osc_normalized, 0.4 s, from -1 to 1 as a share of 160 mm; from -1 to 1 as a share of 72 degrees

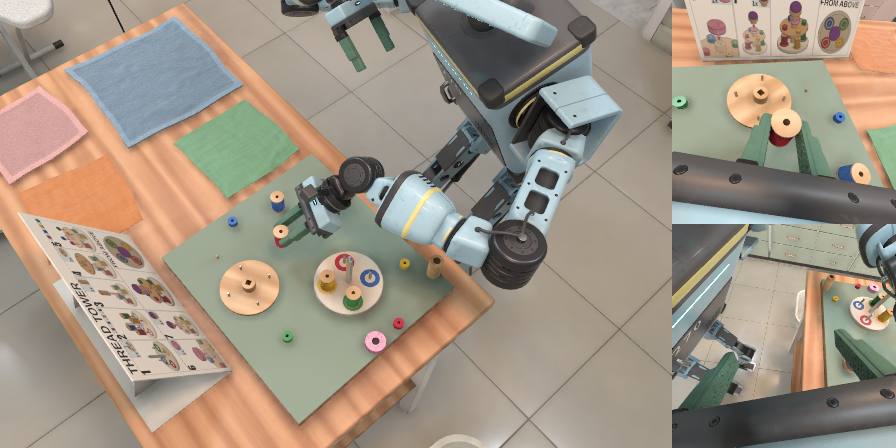R 326 -61 274, -21 74 -64, 83 48 28, 110. L 646 178 132, 78 -9 -62, -11 -99 0, 28. Base. Camera 816 772 1202, -22 -46 -86, -90 43 0

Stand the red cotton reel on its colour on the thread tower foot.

[0.000, 0.000, 0.000, 0.000, 0.000, 0.000, -1.00, -0.456, 0.293, -0.035, 0.003, 0.002, -0.012, 0.63, 0.000, 0.000, 0.000]
